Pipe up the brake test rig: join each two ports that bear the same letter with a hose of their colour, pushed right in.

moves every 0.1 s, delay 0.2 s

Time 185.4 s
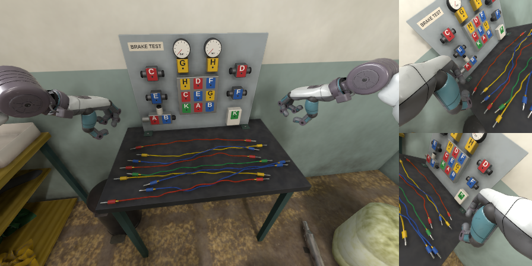C538 R586587386496599513451486586010t524537633i526579635m508554593e660554262 L418587366500599514474514405010t524464633i526420635m509446593e336553250 E497538

R482533524500519492500 L496534529498480508500
R482535524500519491500 L496536529498481509500e523516538
R483540524500519491500 L496541529498481509500
R484544523500519491500e468521536 L497544529498481509500
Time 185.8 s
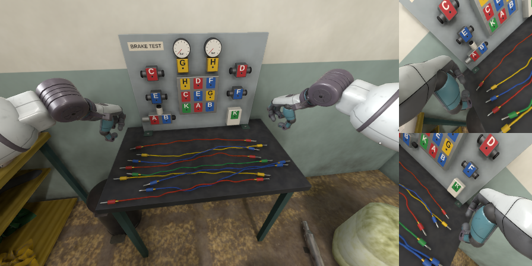C538 R580600396509599511474492596010t524537633i526579635m508554593e651562276 L416601377487599508499508400010t524464633i526420635m509446593e344561265 E497538

R485548521500518492500e467522533 L497548527498482508500
R486546518501516493500e468522529 L497546524499484507500
R489540514501513494500 L498540518499488506500
R492528510501509495500 L499528513499491505500
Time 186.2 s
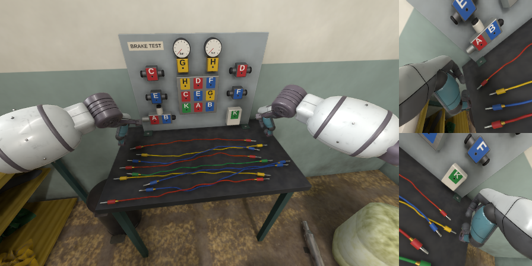C538 R574618405522597506498494600010t524537633i526579635m508554593e638571289 L414618388476597500523506403010t524464633i526420635m509446593e356569278 E497538

R496515505500505497500 L499515507500495503500
hold
hold
hold
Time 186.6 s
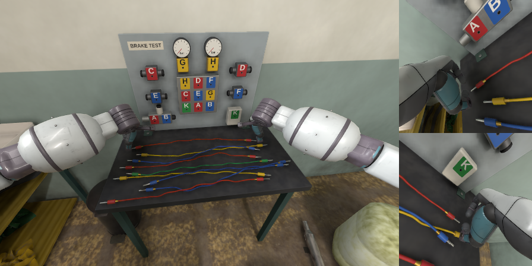C538 R571628408527596503509494599010t524537633i526579635m508554593e632575293 L413628392471596496534506406010t524464633i526420635m509446593e361573282 E497538

hold
R490505503 L509505504
R480510504501500500500 L518509507
R475515505 L522515508e517506515
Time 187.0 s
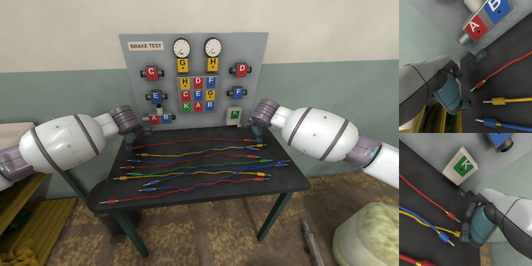C538 R571628408527596503509494599010t524537633i526579635m508554593e632575294 L413628392471596497533507406010t524464633i526420635m509446593e362573283 E497538

R478517504 L518516507500499500500
R487516503 L511516504
R494516500500499500500 L505515501
R500510500 L501510500
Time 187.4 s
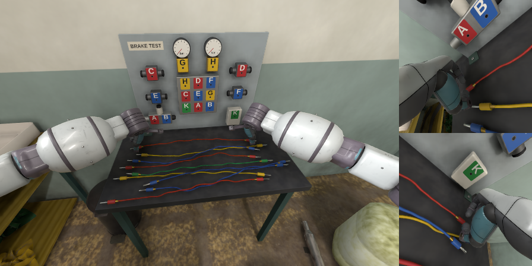C538 R562633410527596504509493599010t524537633i526579635m508554593e626579297 L420634395471596496534506406010t524464633i526420635m509446593e367577288 E497538

hold
R500502500
hold
Rt501499501i500501501
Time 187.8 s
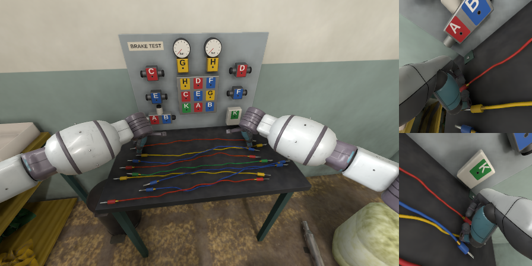C538 R561637410527596504509493599009t524537633i526579635m508554593e625581297 L421637396471596496534507406010t524463633i526420635m509446593e368578288 E497538

Rt500502501i500497501 Lt500497500i500504500
Rt500504501i500496501 L499501500t500495500i500505500
R499502499i500495500 Li500505500
Rt500504500i500495500 Li501505500
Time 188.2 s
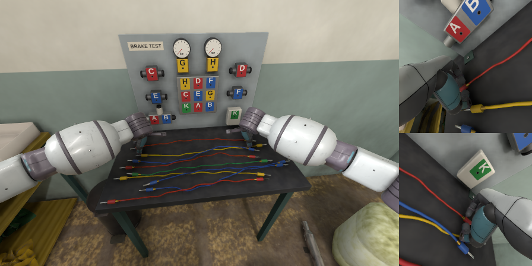C538 R561636410527596504509493599008t524538633i526578635m508554593e625581297 L421637396471596496534507406008t524462633i526422635m509446593e368578288 E497538

Ri501495500 Lt500498500i501505500
Rt501503500i501495500 Lt500498500i501505500
Rt501503500i500501500 Lt500502500i499500500
R500503500t500501499i500498499m500500499 Lt500498498i500503498m500500499
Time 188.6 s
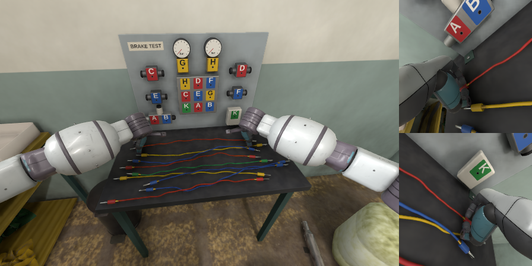C538 R561636410527596504509493599001t524542633i527573635m508554593e625581297 L421637396471596496534507406001t524458633i527428635m509446593e368578288 E497538

Rt501506497i501493497m500500497 Lt501493496i501507496m500501496
Rt502510495i502489495m500499496 Lt501489495i502510495
Rt502511495i502489495m500500496 Lm500500496
Rm500500496 Lt500493498i501507497m500500496
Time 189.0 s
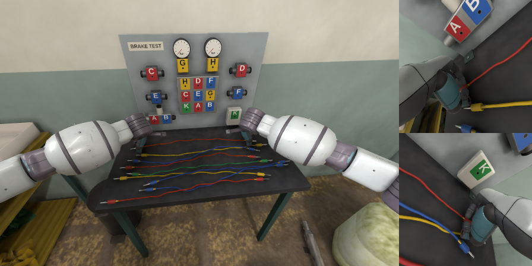C538 R561637410527596504509493599000t524543633i527572635m509554591e625581297 L421637396471596496534507406000t524458632i527429634m509446590e368578288 E497538

Rm500500496 Lt501496499i501504498m500500496
Ri502489495m500500496 Lm500500496
Rm500500496 Lm500500496
Lm500500496
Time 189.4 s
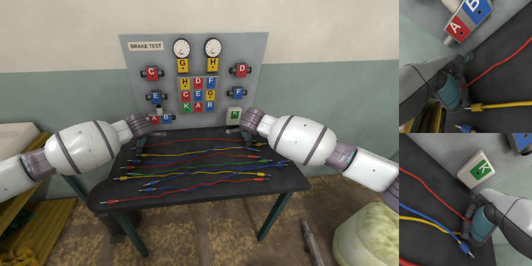C538 R561637410527596504509493599000t524543633i527571635m509554586e625581297 L421637396471596496534507406000t524457632i527429635m509446585e368578288 E497538

Rm500500496
Lm500499497
R499497500e500495502 L501495501
R496488500m500501498e500492504 L504486502
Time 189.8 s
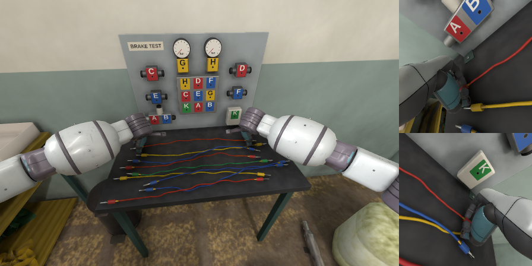C538 R561637410527596504509493599000t524543633i527571635m509554581e625581297 L421637396471596496534507406000t524458632i528429635m509446581e368578288 E497538

R491478498500498499500t501510496i502490496e501490504 L509477500499503501500m500499499
R485473493500493499500t501506497i501494497m500501498e502490503 L514472496499508501500
R480472488499488498500t501505498i501495498m500501499e505488501 L516472491499513502500
R478476484499484497500 L517476487498516502500
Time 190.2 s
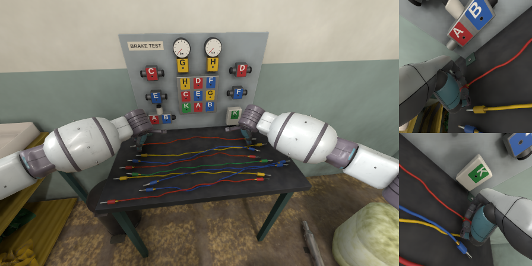C538 R559631409528596505506493600000t524543633i527571635m509555579e626577298 L423631395471596496532506405000t525458632i528429635m509445579e368575289 E497538

R476479482499482497500 L518480485498518503500
R476481481498482497500i501494497 L519480484498519503500t500495498i500506498
R475481481498482497500t501507497i501493497 L519481484498519503500t500496499i500505498e490486495
R476480481498481497500t501508496i501492496 L518480485497519502500t501495498
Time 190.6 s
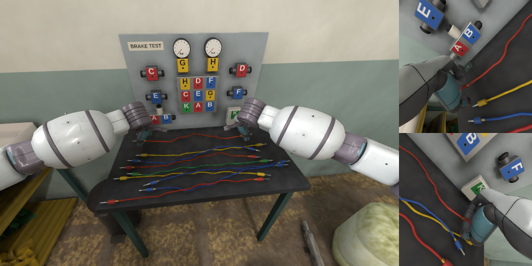C538 R550621403530595511484494598000t524543633i527571636m509556578e629573297 L430621391467594502509505401000t525458632i528429635m509444579e364570287 E497538

R477480481498481498500t502510496i502491495 L518480484497518502500t501493498i501506497
R477480481498481498500t502511495i502490494e505487500 L519481484497518502500t501492497i502508496
R476480481498482497500t502512495i502489494e503486502 L519481484498519502500t501491496i502509495
R475480481498482497500e502486503 L518481485498519502500t501493497i502508496
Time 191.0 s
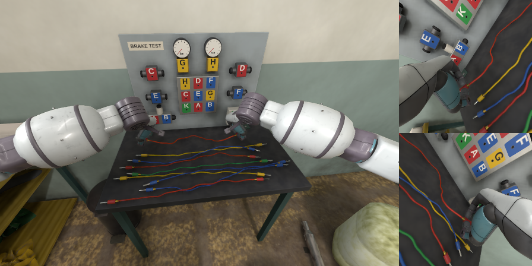C538 R540613395531594517459497591000t524543633i527571636m509556578e631569297 L438613384464593508483502402000t525457633i527429635m509444579e361565285 E497538

R475481480498481497500 L517481484497519503500t501491496i501509495
R476480481498481497500t501510495i502490495 L518480484497519503500t501490496i501510495
R477480481498481498500t501511494i502489494 L518480484497519502500t501490495i501510494
R477480481498482498500 L518480485498518502500i502510494
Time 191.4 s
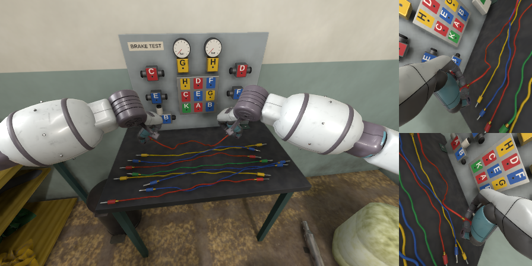C538 R530605387531592524436501577000t524544633i527571636m509556578e631564299 L445606378463592515457497410000t525457633i527430635m509444579e358561284 E497538

R477480481498482497500 L518480485498518502500e498486501
R476480481498481497500t502511495 L518481484497518502500t501491496i502509495
R477481482498482497500 L517480485497518502500t501490496i502510495
R478482482498483497500 L516482486497518502500i502510494
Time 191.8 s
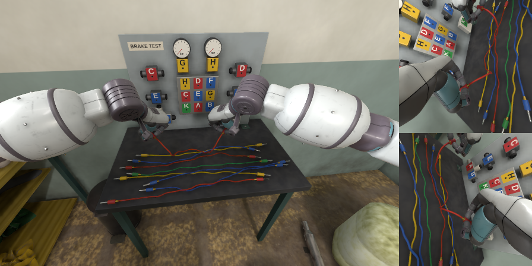C538 R521597380528591530419506558000t523544633i527571636m509556578e630560301 L453598372464591522435493424000t524457633i527430635m509444579e357556284 E497538

R481484485498485498500e495488507 L514484488498515502500t501489495i502512494
R486488489498488499500t502510495i502490494 L511488491498511502500
R491493493499493499500t502511495i502489494 L508492494499507501500t502490496i502510495
R496497497t502510496i502490495 Lt501494498i501507497
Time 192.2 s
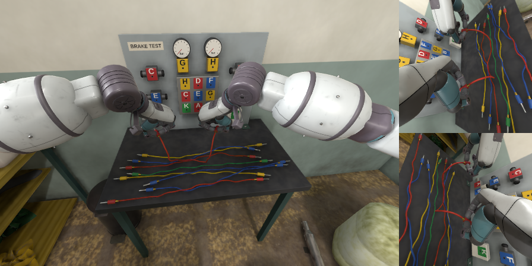C538 R512590373524591534408510538000t523544633i527571636m509556578e628556303 L459591367467590527420488441000t524457633i527430635m509444579e358552285 E497538

Rt501506498i501494497 Lt501495498i501506497
Rt501505498i501495497
hold
R500500501 L499501501500501499500
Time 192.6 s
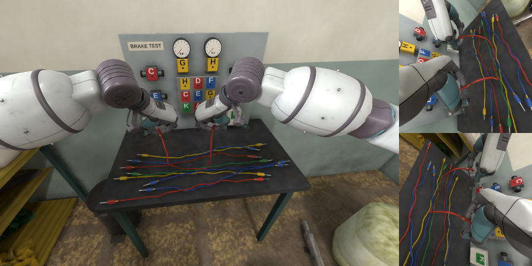C538 R511589372523591535407511534000t523544633i527571636m509556578e627555304 L461589366467590528418487445000t524457633i527430636m509444579e358552286 E497538

R497503508500497501500 L495506508500503499500
R494507517500494502500 L491513516500505498500
R491511528499491503500 L486522526500508497500e494507492
R490513535500489503500t501506497i501493496 L483527532500511496500
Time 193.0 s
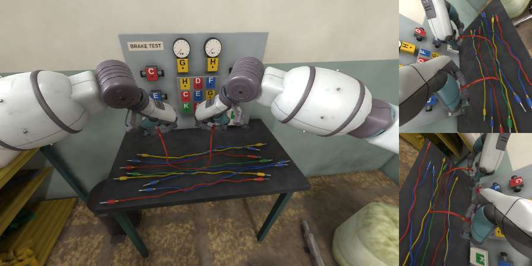C538 R510589374522591536406510532000t523543633i527571636m509556578e626556305 L459591368469590529416488447000t524457633i527430636m509444579e357553285 E497538

R488514538500488504500t502507497i502492496 L480530536500512496500t501493497i501507496
R487515539500488504500t502508496i502491495e482509511 L479530537500513496500t502492497i502508495
R487516540500487505500t502510496i502490495e479509512 L479530538501513496500t502491496i502510494
R487516541501487504500t502511495i502489494 L479530538501512496500t502490496i502511494
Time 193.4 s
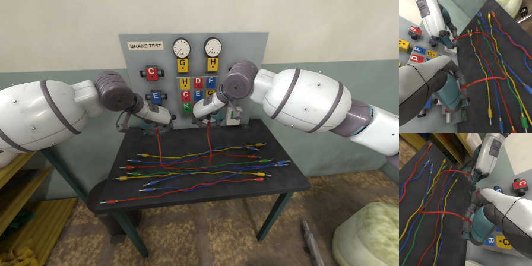C538 R505595387512592537402506517000t524543633i527571636m509556578e619560309 L453601381478592532409492460000t524457633i527430636m509444579e356558283 E497538

R488515540501488504500 L480530537501512496500t501488495i502512493
R489513538501489504500 L481528536501512496500
R492510534500493503500 L485523534501509497500
R494508528500496501500 L490515532501505498500e517508516
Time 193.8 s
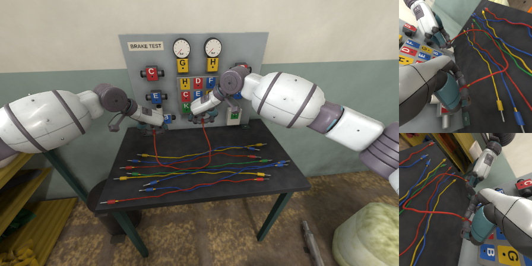C538 R499601404500592539400501500000t524544633i528571636m509556578e609565314 L445614396489593536403497477000t524457633i527430635m509444579e360564285 E497538

R497504523 L495509527
R498503518 L497503521
R499501510 L499502512
Rt502510496i501490495 Lt502492497i502509495
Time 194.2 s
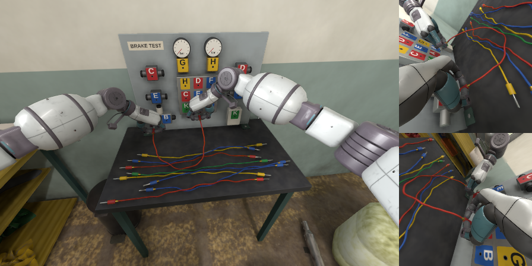C538 R497604415497592538400499494000t524544633i528571636m509556578e600566318 L441620408494593536401500483000t524457633i527430636m509444579e366567291 E497538

Rt501506498i500494497 Lt501495498i501506497
Rt501505498i500495497
R500500500501500500500
hold
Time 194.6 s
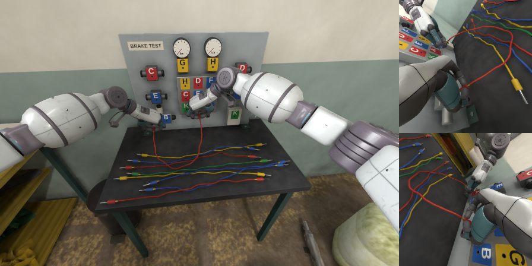C538 R497604417497592539400499494000t524543633i527571636m509556578e599566318 L441620410494593537401500483000t524457633i527430636m509444579e367567291 E497538

hold
R500500504 L500499503500502501500
R499499508500499500500e494494504 L499498507501503501500
R499499509e493495504 L499498509
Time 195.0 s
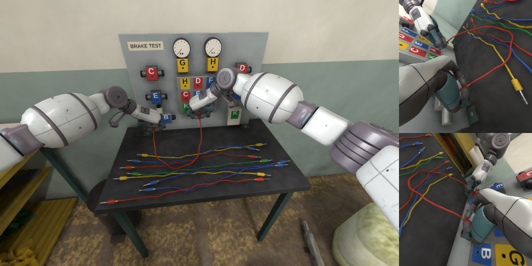C538 R497604417497592539400499494000t524543633i527571636m509556578e599566318 L441620410493593537401500483000t524457633i527430636m509444579e367567292 E497538

R499498508 L498499508500501500500
R499499506 L499498506
R499498506 L499497506
R499498505498500500500 L500497505497500500500
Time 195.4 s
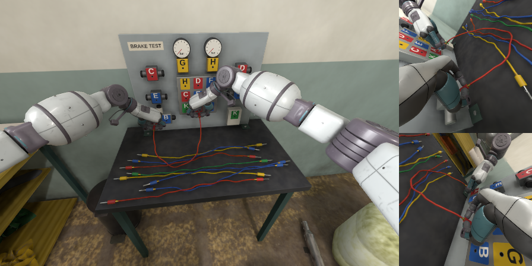C538 R496604420497592539400499493000t524543633i527571636m509556578e597565320 L441619414494593537401499486000t524457633i527430636m509444579e370567294 E497538

R500496504496500499500 L500495504493500499500
R500496504493500499500 L499494505490500499500
R499495504491500499500i501494497 L499493507490500499500
R499496505491500499500t501507497i501493496 L500495509492500499500i501507496
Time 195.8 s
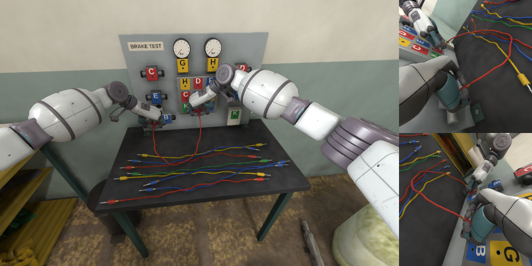C538 R496603422497593536400500493000t524543633i527571636m509556578e593563322 L440618415495595532401499487000t524457633i527430636m509444579e374566298 E497538

R499497506492500499500t502508496i502492496 L499497509t501493497
R500498508t502509496i502491495 L498499507t501492497i502509495
R499499509498500500500t501510495i502490494 Lt500490496i502510494
R500500508t501511495i502489494 Lt499489495i502511493
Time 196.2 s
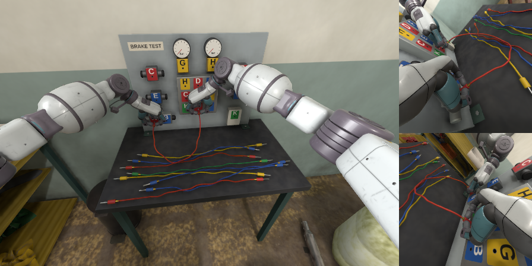C538 R496601423498597525400500493000t525543633i527571635m509556578e585561325 L440617418496597523401499487000t526458633i527430636m509444579e379565302 E497538

Lt499488495i502512493
hold
Rt500511495
hold
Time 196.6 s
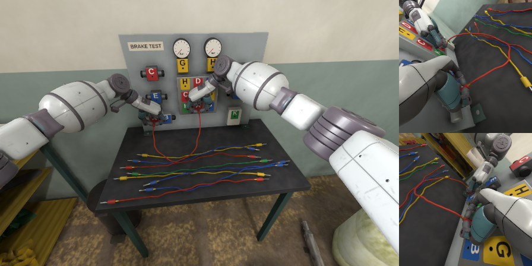C538 R496601425498597524400500493000t525544633i528571635m509556578e584560325 L440617418496597523401499487000t526457634i527430636m509444579e379565302 E497538

Rt500506497i500494497 Lt500494497i502506496
R500501501t501500500i500499500 L500499501t500501500i500501500
Rt500499500i500501500 Li500499500
R501501501t500499500 L500500501
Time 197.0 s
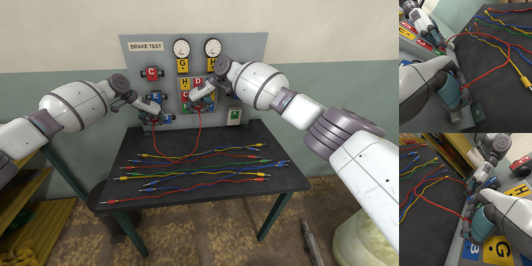C538 R496601425498597524400500493000t525543633i528571635m509556578e584560325 L440617418496597523401499487000t526458634i528429636m509444579e379565302 E497538

Rt500499500i500501500 Lt500501500i500499500
Rt500499500i500501500 Lt500502500i500498500
R500501499502500500500t500495500i500506500m500500501 L500500498502500500500t500505500i499495500m500500501
R500501495506499501500t499493500i498509499m500499506 L500500495506500501500t499506500i499492500m500501506e487499491
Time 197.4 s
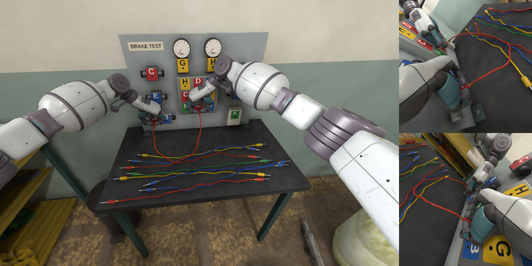C538 R496601425498597524400500493002t526542633i528573636m509556578e584560325 L440616418496597523401499487003t526459634i527428636m509444579e379564302 E497538

R502501491510497501500t499495500i498507500m500499507 L500501492510501501500t498503499i499494499m500500507
R503501488512497501500t499499500i498502500m500500507 L500501490512501501500m500500507
R502502486511497501500m500500507e529508488 L500502488511501501500t499499500m500500507
R502504485507498501500m500500507 L500503487507501501500m500501506
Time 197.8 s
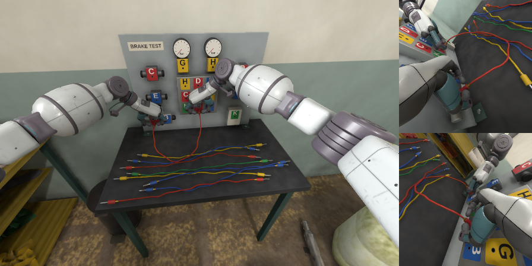C538 R496601423496593535400500490011t525536633i526581635m509555585e592563322 L440617416495594534401499487010t525464633i526421635m509445586e372565297 E497538

R502502488m500499505 L500503489504501500500m500501505
L500502494
Rm500500501
Rm500500501
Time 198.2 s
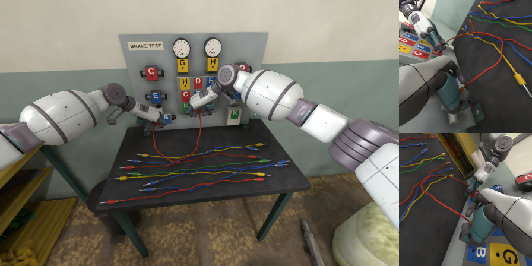C538 R497602418495591541401500489010t524537633i526580635m509554592e599565319 L440617412494591541401499488009t524463633i526420635m509446592e367567291 E498538

R500501500
Rt499501500i500498500 L501500500t500499500i500502500
R500501499t500504500i501495500 L501500500t500495500i501505500
R499502498
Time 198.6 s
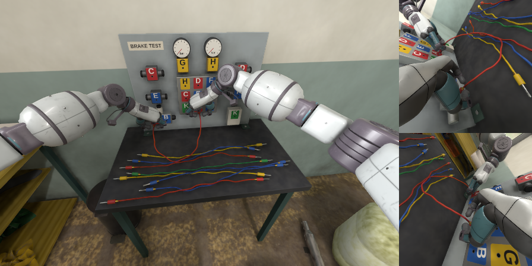C538 R497602418495591541401500489010t524537633i526579635m509554593e599565319 L440617412494591541401499488009t524463633i526421635m509446593e367567291 E497538

Rt500504500i501495500 L500501501i501505500
Ri500495500 Lt500498500i500505500
Rt500502500i500495500 Lt500498500i500505500
Rt500503500i500495500 Lt500497500i500505500
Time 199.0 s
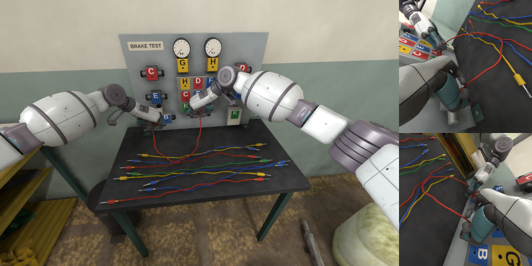C538 R497603418495591541401500488002t524541633i527573635m509554593e599565319 L441618412494591541401499488001t524458634i527427635m509446593e367567292 E497538

Rt500504500i501495500 Lt500496500i501505500
R500500501t500504500i501495500 Lt500496499i501505500
R499499505t500504500i501496500 L500500503t500496500i501505500
R499499508t500505500i501495499 L500500507t500497498i500503498
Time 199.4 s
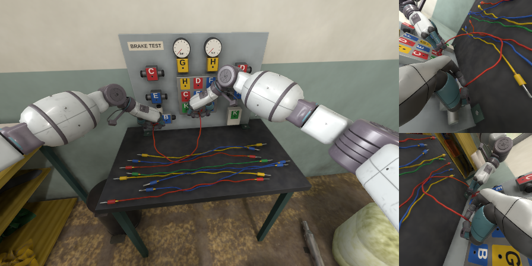C538 R497603418495591541401500489000t524545634i528568636m509554593e599565319 L441617412494591541401499488000t524455634i528432636m509446593e367567292 E497538

R498499511t500501499i500499499 L499500510t501491495i502508495m500500497
R499500513t500508496i501492496m500500498 L499501512t502484491i503514491m500501496
R499501515t501515492i503485491m500499496 L499502512t502480489i503518489
R499502516t501521488i504480487 L498502514t502479489i504519489m500500496
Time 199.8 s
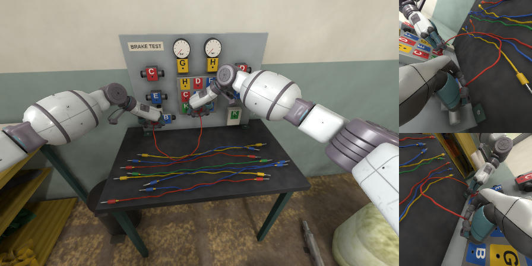C538 R496602421495591541401499488000t526546633i528566635m509554593e596565321 L441617415495591541401499489000t526454633i528434634m509446590e369567294 E498538

R499502518t501521489m500500496 L497502515m500500496e507494508
R498502520i504481489m500500496 L497502517m500500496e508494509
Rm500500496 L498502516m500500496e508497508
Rm500500496 Lm500500496
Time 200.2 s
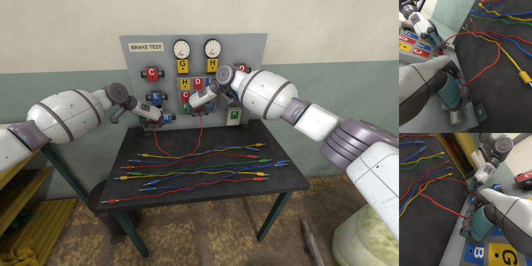C537 R496602424495591542401500488000t527546632i528565633m509554587e594566322 L440618418494591541401499489000t526453633i528434635m509447585e371567297 E497538

Rm500500496
Rm500500496 Lm500499497
Rm500500496
R500501508t500518491i503485491m500500499 L498501507t500482490i503515490m500499499
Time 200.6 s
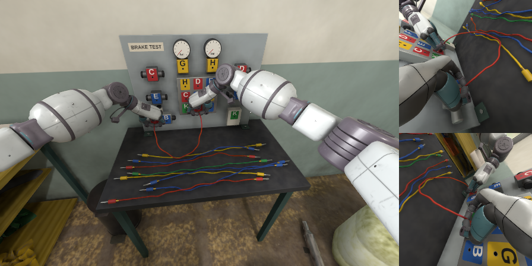C537 R495603424495591542401500488000t527546632i528565634m509554582e593565322 L441618418494591541401499489000t526453632i528435634m509446581e371567297 E497538

R500501503t499508496i501496497m500500505 L499500501500500500500t499493496i501504496m500500505
R501498497500500500500t498495500i499510501m500500508 L501497495t498505501i499491500m500500507
R501494492t498491502i498514502m500500508 L502493490t498510502i498486501m500500508
R501488484t497489502i497515502m500501508e514493496 L503487482t498511502i498486501m500499508
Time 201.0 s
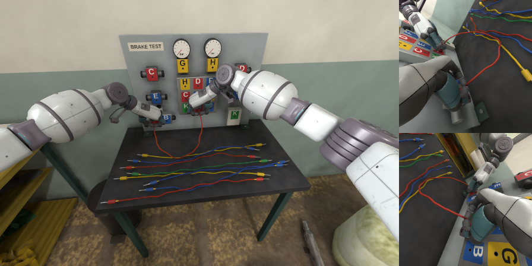C538 R496602422495590542401500488000t526546631i528567633m509554585e596565320 L441617416494591542401499489000t525454632i528432634m509446584e370567294 E498538

R503483476i498508501 L503482474t499507500i499493501m500500506
R505482466t499498500i499502500 L503482465t500502499
R506485456499501500500i500499500 L504484455500499500500i500501500e472490474
R511490454499505500500 L502489454500494500500
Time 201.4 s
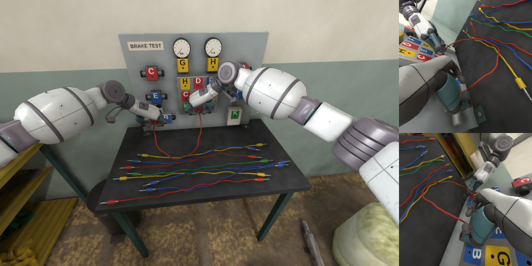C538 R497597413495590542401500488011t524536633i526581635m509554593e603563317 L442611407494591542401499488011t524464633i526420635m509446592e363564289 E497538

R519494458499511501500 L498491460500487499500
R525500470499516502500e538496477 L494495470499483498500
R528505483498519502500 L492497481499481497500
R527507494498520502500 L491498489499480497500
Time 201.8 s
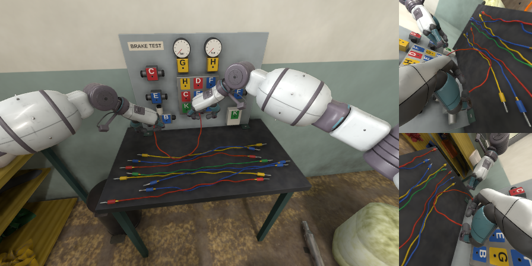C538 R504594397499591542400498502010t524537633i526580635m509555593e619562309 L441607390489591541404500473010t524464633i526420635m509446593e352560277 E497538

R526508498499520502500 L490500492499480498500
R526508499499521502500 L490500494500480498500
R527507499499521502500 L491499494500480498500
R527506499500521502500 L490499494500480498500
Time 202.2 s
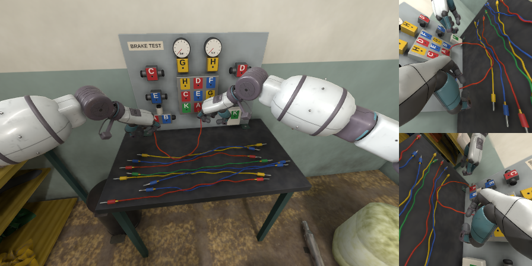C538 R515597395508592539405495530010t524537633i526580635m509555593e628563302 L437607386481591536415503448010t524464633i526420635m509446593e349560272 E497538

R527507499500520501500 L489499495500480498500
R526507499500520501500 L490500495500480498500e499501498
R526507500499520501500 L490500495500480499500
R527508499499521502500e508502491 L490500495500480499500
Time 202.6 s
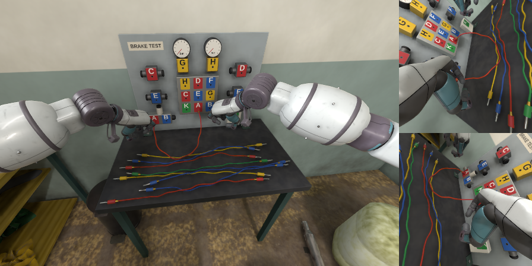C538 R526600394516592535417493556010t524537633i526580635m509555593e633564297 L433606384475592530433506426010t524464633i526420635m509446593e348561270 E498538

R527507499500521502500 L490501495499479498500
R527508499500521501500 L490502495499479498500
R526509499499520501500 L490504495500480499500
R525511500499520501500 L490505496500480499500
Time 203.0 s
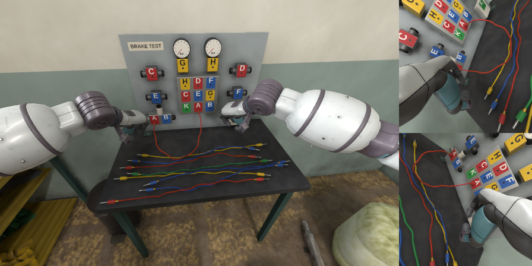C538 R538603394522593528437492577010t524537633i526580635m509555593e636566293 L428607381470593521457507410010t524464633i526420635m509446593e348563270 E497538

R526512500500520501500 L490508495500480499500
R526515499500521501500 L491510495499480499500e506506507
R526517499500521501500 L491512495499480499500e506506507
R525518500499521501500 L491514496500480499500e507508507
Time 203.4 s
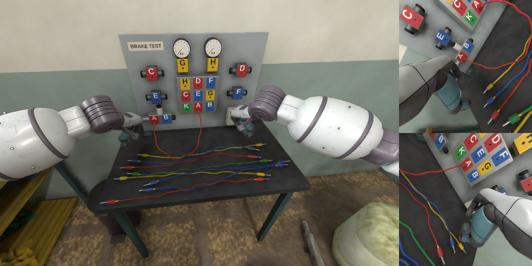C538 R548608393527594520462492592010t524537633i526580635m509555593e638569290 L424610379468594512484508402010t524464633i526420635m509446593e350566272 E497538

R524521500499520501500 L490518495500480499500e508511506
R524522500499520501500 L491521495499480499500e509512507
R524524499500520501500 L491524495499480499500e510514507
R523525499500520501500 L492525496500480499500e510514507
